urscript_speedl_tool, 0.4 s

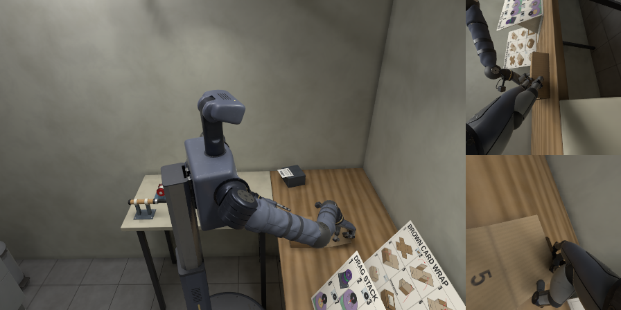R 452 1173 1075, -4 95 -30, 91 16 39, 25, tips 17 19 106, 16 75 108, 6 43 75, -10 40 66, -21 39 59. L 167 1162 1260, 63 72 30, -56 15 81, 30, tips 56 -104 74, 26 -145 94, 6 -152 104, -18 -145 97, -40 -123 85. Base. Camera 1192, -3 52 85, 100 6 0

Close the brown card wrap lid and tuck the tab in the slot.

speedl(in_tool([-0.007, -0.037, -0.074, -0.15, 0.01, 0.04]), a=5) # right
rq_move(189) # right
set_thumb([0.000, 0.000, 0.000]) # right
set_index([0.000, 0.000, 0.000]) # right
set_middle([0.000, 0.000, -0.002]) # right
set_ring([0.000, 0.000, 0.000]) # right
set_little([0.000, 0.000, 0.000]) # right
speedl(in_tool([0.000, 0.000, 0.000, 0.00, 0.00, 0.00]), a=5) # left
rq_move(215) # left
set_thumb([0.000, 0.000, 0.000]) # left
set_index([0.003, 0.002, 0.003]) # left
set_middle([-0.003, -0.001, -0.004]) # left
set_ring([0.000, 0.000, 0.000]) # left
set_little([0.000, 0.000, 0.000]) # left
set_base([0.000, 0.000, 0.000])
